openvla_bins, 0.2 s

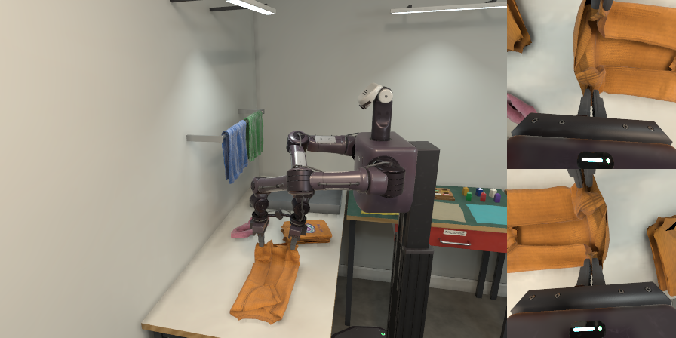R 171 335 1598, -10 89 44, 25 -40 88, 3. L 37 329 1634, 6 91 40, -25 40 -88, 4. Base. Camera 1713, -4 -95 -31

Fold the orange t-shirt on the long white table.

128 128 129 128 128 128 2 128 128 129 128 128 128 5 128 130 128
